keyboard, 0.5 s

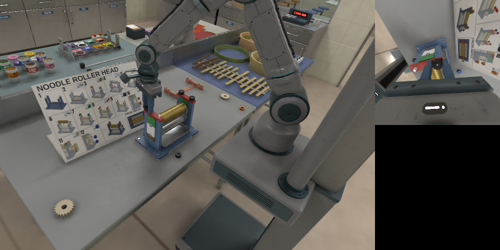R -90 527 734, 1 100 0, -62 1 79, 26. Base. Camera 717, 8 63 77, 99 -12 0

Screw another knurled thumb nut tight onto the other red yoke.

> f1 e24 z10
